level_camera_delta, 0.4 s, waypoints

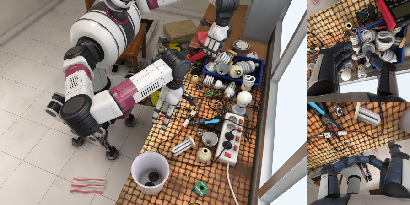R 68 691 543, 1 100 1, -60 1 -80, 1, tips 0 -12 129, 23 77 145, 0 7 130, -23 78 145. L 281 655 857, 0 100 0, 71 0 70, 34, tips 0 27 145, 23 -25 146, 0 -25 146, -23 -25 146. Camera 844, 0 76 64, 100 0 0

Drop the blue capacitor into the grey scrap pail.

R468491413499449500499t500504498i500500500m500494497r500501500 L494511449499527500501t500500500i500500500m500500500r500500500
